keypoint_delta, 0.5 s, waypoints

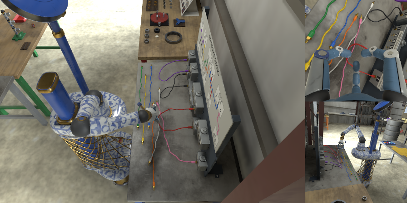R -28 1152 739, 24 79 56, 95 -31 3, 27, tips 0 -21 132, 19 11 133, -19 11 133. Base. Camera 1305, -2 81 59, 100 3 0

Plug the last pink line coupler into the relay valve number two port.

R530530619441517459439522504t500500501i501500500m499500499 B500500500
